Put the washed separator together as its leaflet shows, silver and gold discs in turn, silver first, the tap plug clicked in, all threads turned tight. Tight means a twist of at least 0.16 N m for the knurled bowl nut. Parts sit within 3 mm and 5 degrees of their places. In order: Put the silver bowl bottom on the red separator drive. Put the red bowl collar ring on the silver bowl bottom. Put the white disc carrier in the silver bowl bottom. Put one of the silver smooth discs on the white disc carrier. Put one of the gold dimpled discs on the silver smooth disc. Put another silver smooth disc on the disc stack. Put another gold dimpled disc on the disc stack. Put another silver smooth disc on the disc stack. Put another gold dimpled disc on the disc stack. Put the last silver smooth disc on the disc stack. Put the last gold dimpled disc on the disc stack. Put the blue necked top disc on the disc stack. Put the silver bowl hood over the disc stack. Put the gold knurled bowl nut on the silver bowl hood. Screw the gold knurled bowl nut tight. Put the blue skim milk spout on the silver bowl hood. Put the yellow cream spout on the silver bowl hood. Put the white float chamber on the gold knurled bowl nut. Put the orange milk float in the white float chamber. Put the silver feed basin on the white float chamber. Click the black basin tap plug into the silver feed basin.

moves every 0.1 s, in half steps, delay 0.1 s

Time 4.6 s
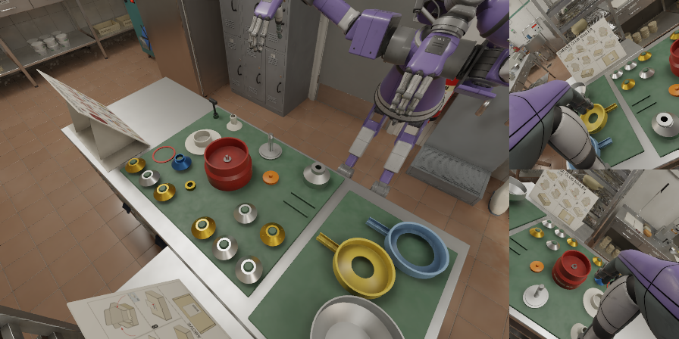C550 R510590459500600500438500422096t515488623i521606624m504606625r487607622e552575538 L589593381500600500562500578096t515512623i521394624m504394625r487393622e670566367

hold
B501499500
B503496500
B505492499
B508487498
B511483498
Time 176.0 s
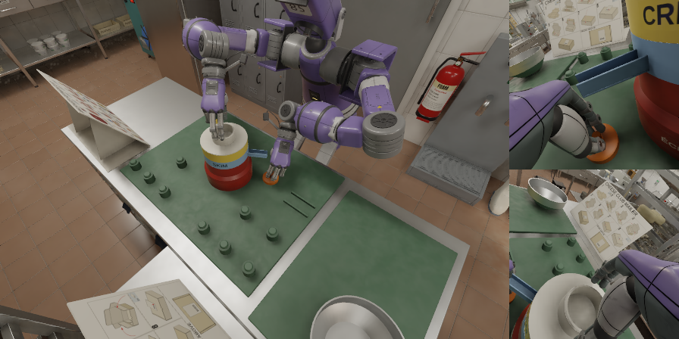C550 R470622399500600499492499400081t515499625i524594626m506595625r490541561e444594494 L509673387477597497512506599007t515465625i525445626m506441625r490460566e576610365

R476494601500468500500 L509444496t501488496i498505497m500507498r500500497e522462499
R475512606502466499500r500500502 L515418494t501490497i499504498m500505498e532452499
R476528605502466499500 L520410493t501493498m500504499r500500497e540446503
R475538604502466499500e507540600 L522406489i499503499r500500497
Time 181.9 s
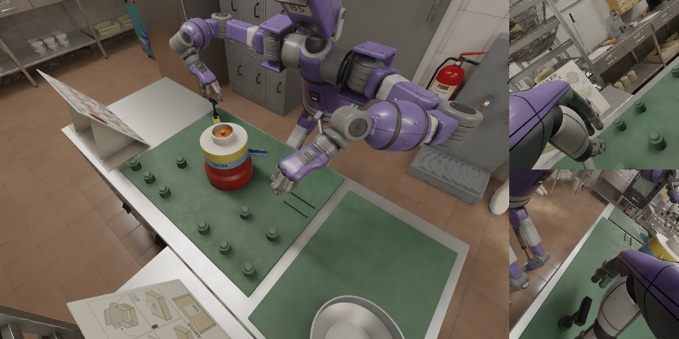C550 R450651479501600499574499432082t515498625i524595626m506595625r490540566e460612558 L516633337471595489580531551012t515467624i524439625m507439625r490460566e624609371

L570520413490490507500
L570520413492490509500e539508518
L566520415493492508500e530504517
L567518412490492507500
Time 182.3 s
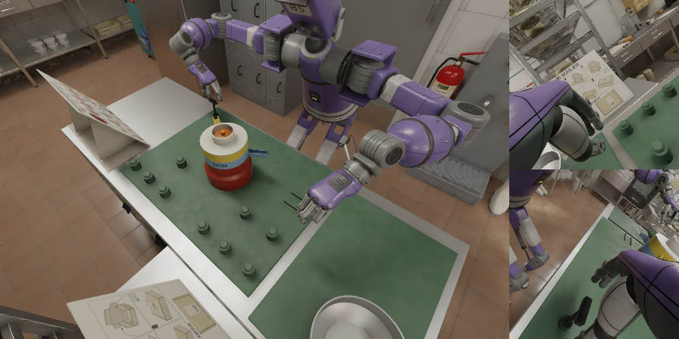C550 R450651479501600499574499432082t515498625i524595626m506595625r490540566e460612558 L531637319467592481575538554012t515467624i524439625m507439625r490460566e632611375

L568522414492490506500
L568520414490490507500
L566518415492492509500
L567520412490492507500
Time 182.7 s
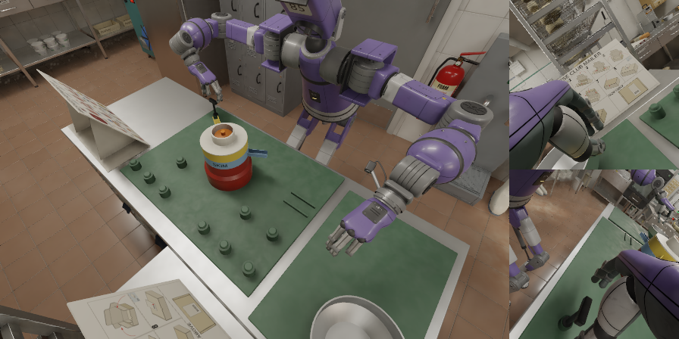C550 R450651479501600499574499432082t515498625i524595626m506595625r490540566e460612558 L545641301464589473570545556012t515467624i524439625m507439625r490460566e634613377

L567520412492492506500
L566520415492492506500
L564520419492492506500
L549530438492492506500
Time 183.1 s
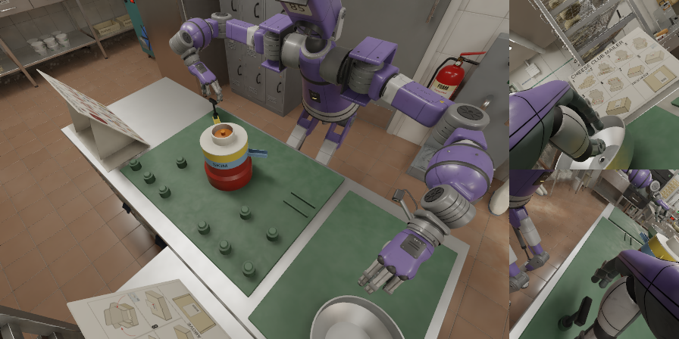C550 R450651479501600499574499432082t515498625i524595626m506595625r490540566e460612558 L559644283461586467564551557012t515467624i524439625m507439625r490460566e631616375

L527534462
L512524483
hold
hold
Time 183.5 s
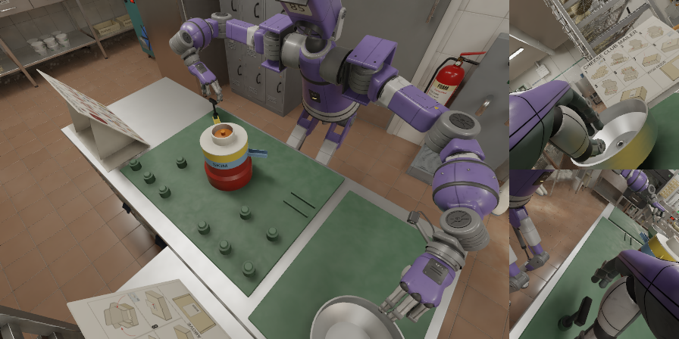C550 R450651479501600499574499432082t515498625i524595626m506595625r490540566e460612558 L565650276460584464562554557012t515467624i524439625m507440625r490460566e628619374

hold
L499520498t500504501i500497500m500497501
L499540498t500506501i500494500m500494501
L497552500t500506500i500495500m500495500
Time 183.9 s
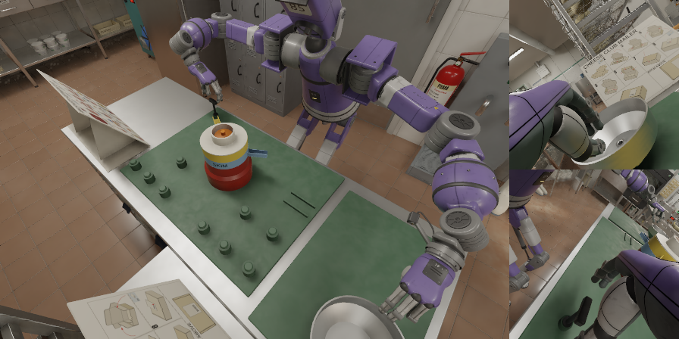C550 R450651479501600499574499432082t515498625i524595626m506595625r490540566e460612558 L564652276460584463562554557015t515468625i524438625m507438625r490460566e628621373

L500550500
L500546500
L500540500
L498530501
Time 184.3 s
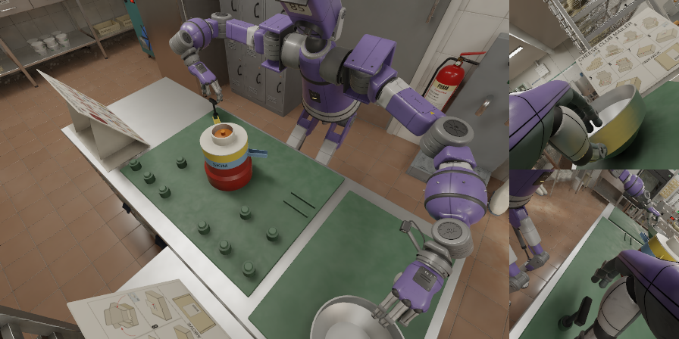C550 R450651479501600499574499432082t515498625i524595626m506595625r490540566e460612558 L564662276460584463562554557024t515473624i524434625m507434625r490460566e626625373

L500524500
L500512500
hold
L500500500
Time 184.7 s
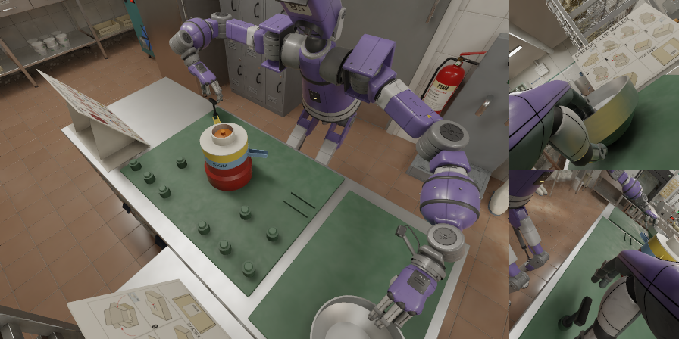C550 R450651479501600499574499432082t515498625i524595626m506595625r490540566e460612558 L564666276460584463562554557024t515473624i524434625m507434625r490460566e626627373

hold
Lt500497500i500503500m500502500
Lt500495500i500505500m500504500
Li500505500m500504500
Lt500496500i500506500m500505500
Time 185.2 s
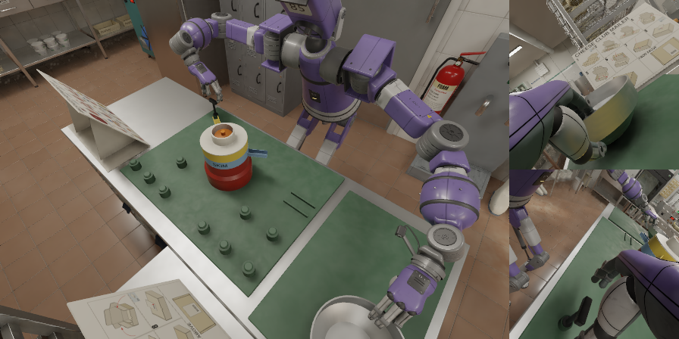C550 R450651479501600499574499432082t515498625i524595626m506595625r490540566e460612558 L564666276460584463562554557016t515469624i524438626m507437625r490460566e626627373

Lt500496500i500506500m500505500
Lt500496500i500506500m500505500
Lt500496500i500506500m500505500
Lt500496500i500503500m500505500
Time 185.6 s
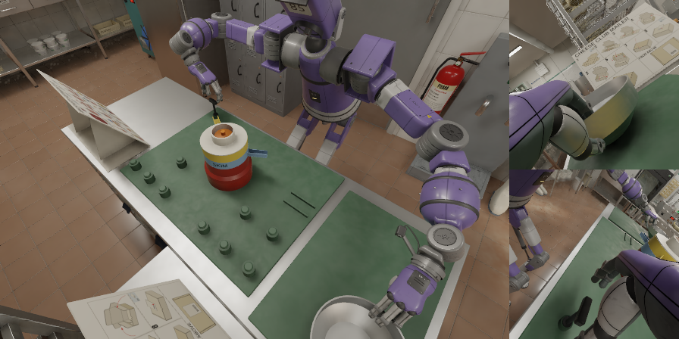C550 R450651479501600499574499432082t515498625i524595626m506595625r490540566e460612558 L564666276460584463562554557006t515465624i524444626m507443625r490460566e626627373

Lt500500501i500500499m500505500
Lt500499500i500503499m500501500
Lt501491497i499507498m499502498r500500499
Lt502483493i498510497m499506496r500500497
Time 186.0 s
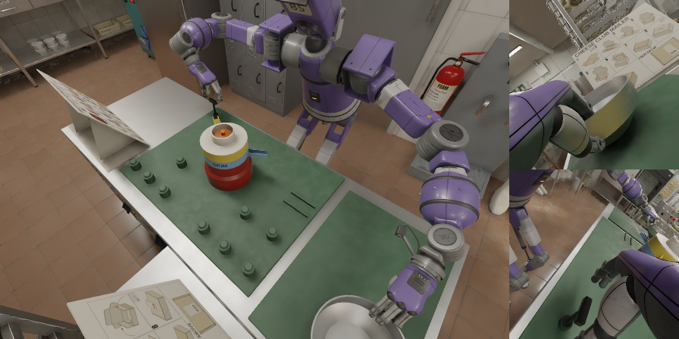C550 R450651479501600499574499432082t515498625i524595626m506595625r490540566e460612558 L564666276460584463562554557002t515464625i524447626m506447625r490460566e626627373

L500496500t502478491i497511496m499508495
L498478501498500501500r500500497
L496460505t503479492m499508496r500500497
L488452524498506501500i498508497
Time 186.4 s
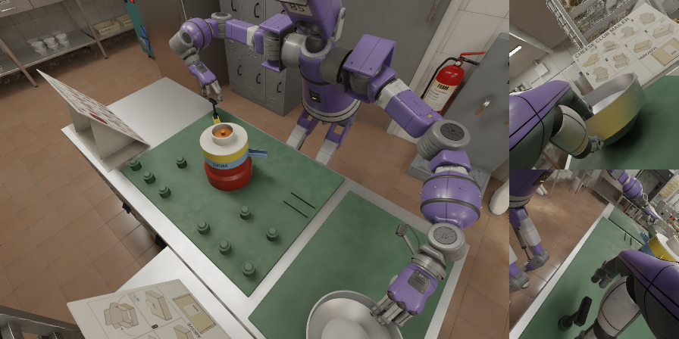C550 R450651479501600499574499432082t515498625i524595626m506595625r490540566e460612558 L564663276460584463562554557000t513462624i523450624m506446625r490460562e627625373

L475454544498512501500t505479492i498506498m499510495r500500497
L464458562498516501500
L456456575500518503500i498507497r500499497
L452456583501520502500
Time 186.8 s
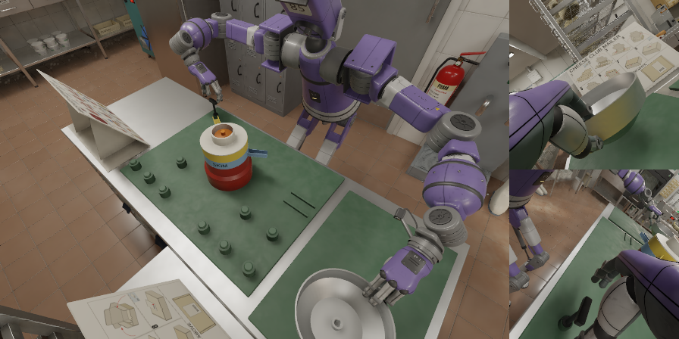C550 R450651479501600499574499432082t515498625i524595626m506595625r490540566e460612558 L557654288457584467567554550000t513462624i523450625m505447625r490459558e633620377

L449454586501522502500
L448454587501522502500r500499499
L448454587500522503500
L446454588498522501500
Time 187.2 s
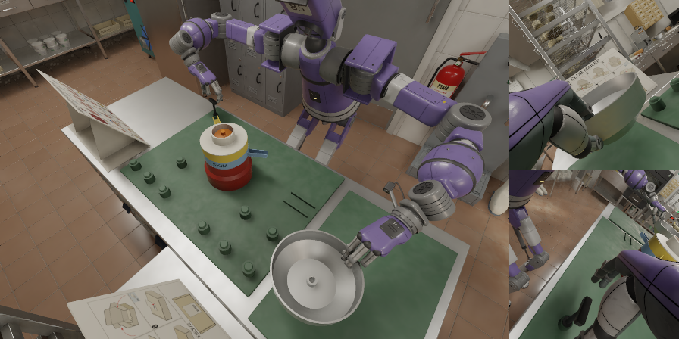C550 R450651479501600499574499432082t515498625i524595626m506595625r490540566e460612558 L546645306452584474574554540000t513462624i523450625m505447625r490458557e638616380

L448454587498520501500r500499499
L448454587501522502500
L449452586501522502500
L448454587501522502500
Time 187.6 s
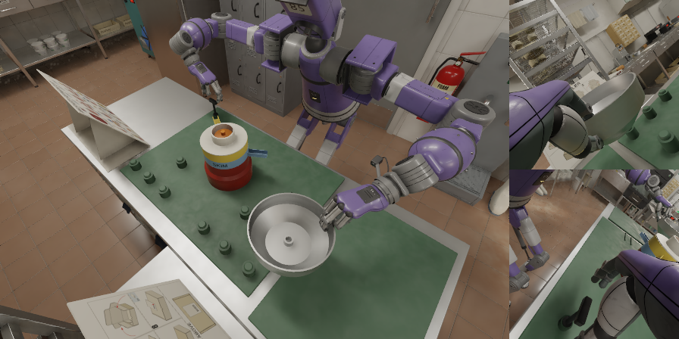C550 R450651479501600499574499432082t515498625i524595626m506595625r490540566e460612558 L535636324449584482579554528000t513462624i523450625m505447625r490457556e639615381

L448454587500522503500
L446454588500522503500
L446454588500522503500
L448454587501522502500
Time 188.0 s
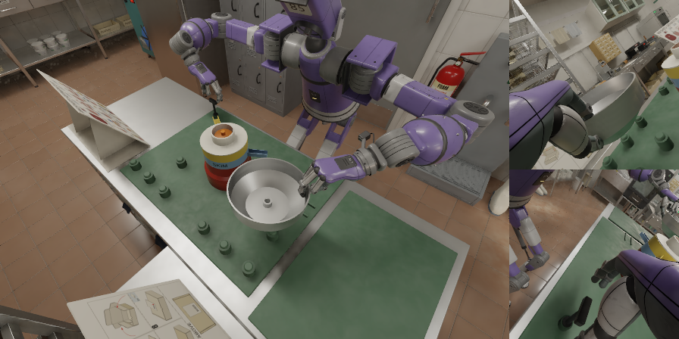C550 R450651479501600499574499432082t515498625i524595626m506595625r490540566e460612558 L524627342447584489583554516000t513462624i523450625m505447625r490457556e636615378

L447454590501522502500e469492478
L448454587501522502500e462486476
L449454586500522503500
L449454586500520503500
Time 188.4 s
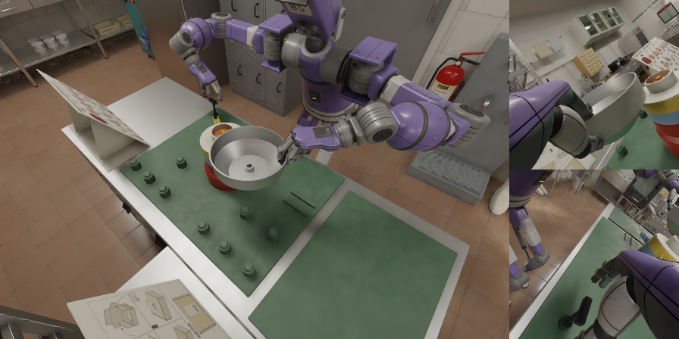C550 R450651479501600499574499432082t515498625i524595626m506595625r490540566e460612558 L513618361446584498584554503000t513462624i523450625m505447625r490457556e629613373

L449456586501520502500
L450464583501520502500
L452470579500520503500
L457478570500518503500
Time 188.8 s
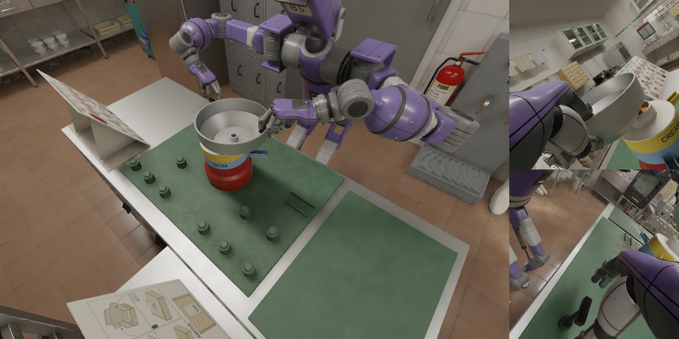C550 R450651479501600499574499432082t515498625i524595626m506595625r490540566e460612558 L502610378446584505584554491000t513462624i523450625m505447625r490457556e617611368

L464484559501516502500
L472490549501512502500
L477494540501508502500e471488494
L485502526501506502500
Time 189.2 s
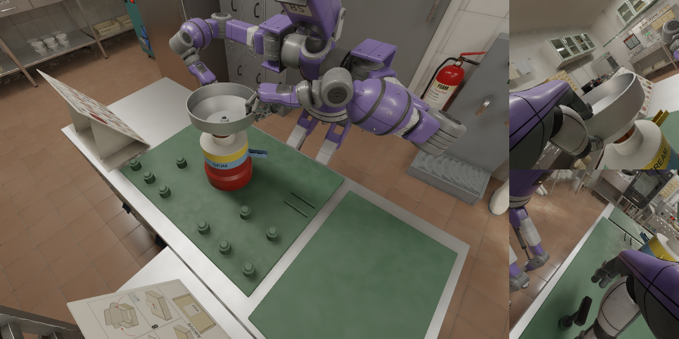C550 R450651479501600499574499432082t515498625i524595626m506595625r490540566e460612558 L496608389447584510583554484000t513462624i523450625m505447625r490457556e608609366

L491508514
L496514505501502502500m501510494
L500514503
hold
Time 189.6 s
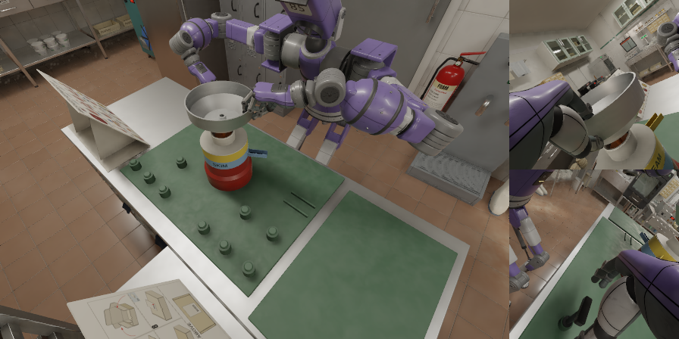C550 R450651479501600499574499432082t515498625i524595626m506595625r490540566e460612558 L494610391447584512582554482000t514462624i523450625m507447625r490457556e607610365

hold
Lt504479491i499506498
hold
R500502500t500502500i500498500m500497500 L502500499
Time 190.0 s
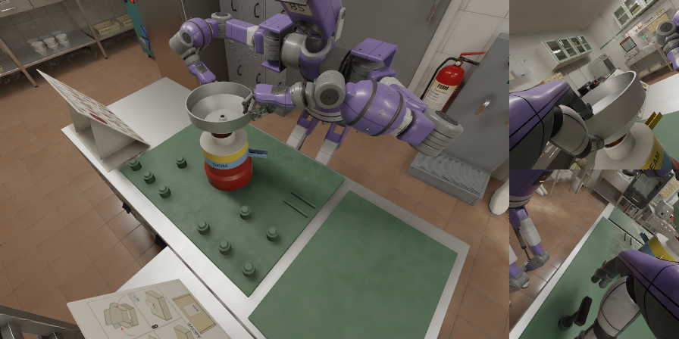C550 R450651479501600499574499432082t515498625i524595626m506595625r490540566e460612558 L495611391447584512582554482000t515462624i523449625m508447625r490457556e607610366

R502516499t500507500i500493500m500492500 L499502496
R502528499500498500500t500511500i500489500m500489500 L495502494
R502530499t500501500i500501500m500499500 L494504492502500499500
R502524499t500506500i500498500m500497500r500500499 L494504489
